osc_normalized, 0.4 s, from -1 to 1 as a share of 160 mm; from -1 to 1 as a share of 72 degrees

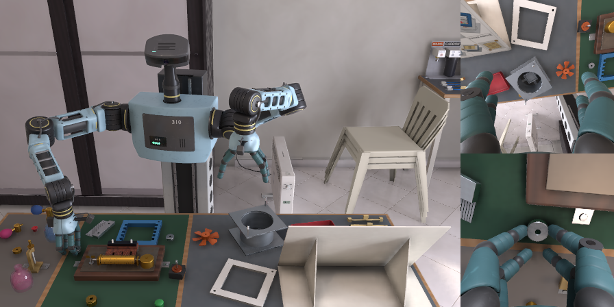R 512 -229 820, -1 0 -100, 97 26 -1, 23, tips 18 -19 131, 19 21 132, -19 15 130, -19 -15 130. L 453 331 1123, 0 0 -100, 0 -100 0, 112, tips 19 66 131, 19 -66 131, -19 -66 131, -19 66 131. Base. Camera 1536 478 1733, -88 -15 -45, -17 99 0

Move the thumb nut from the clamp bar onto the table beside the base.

[0.000, 0.000, -0.004, 0.000, 0.000, 0.000, 0.87, 0.000, 0.022, -0.004, 0.000, -0.031, -0.010, 0.000, -0.027, -0.010, 0.000, 0.031, -0.011, 0.000, 0.000, 0.000, 0.000, 0.000, 0.000, -1.00, 0.000, 0.000, 0.000, 0.000, 0.000, 0.000, 0.000, 0.000, 0.000, 0.000, 0.000, 0.000, 0.000, 0.000, 0.000]
